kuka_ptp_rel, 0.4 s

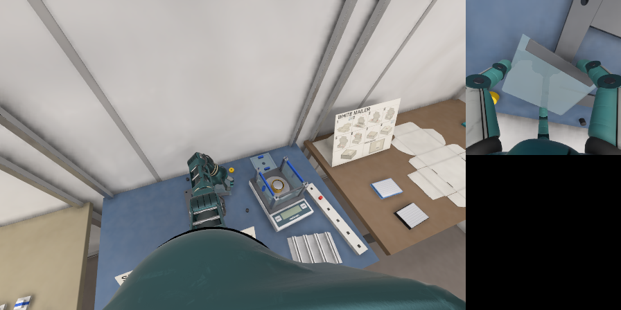R joints 1 33 42 -40 -86 -72, 525 -81 26, 0 -1 -100, 21 98 -1, 120, tips 0 -67 154, 60 34 153, -60 35 153. Torso joints 839. Base. Camera 101 -22 875, 56 -18 -81, -30 -95 0

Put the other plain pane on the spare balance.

PTP_REL {A1 0.08, A2 -1.89, A3 8.93, A4 0.04, A5 -5.42, A6 -4.58}
GRIP(105.2)
